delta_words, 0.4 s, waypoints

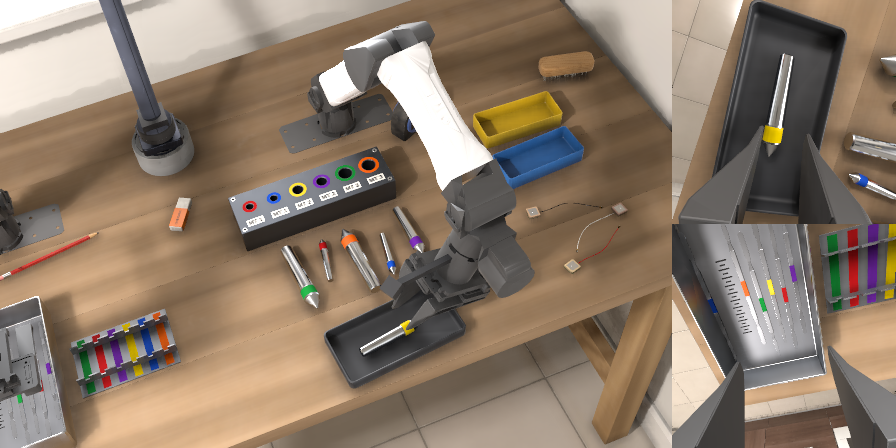R -540 1032 553, 3 100 -2, 94 -2 33, 75. L 0 1108 655, -39 91 -12, -47 -9 88, 36. Camera 1154, -7 80 59, 100 9 0

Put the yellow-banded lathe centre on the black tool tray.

R right 0 L left 6 up 63 away 17 tipnear 1 open 37
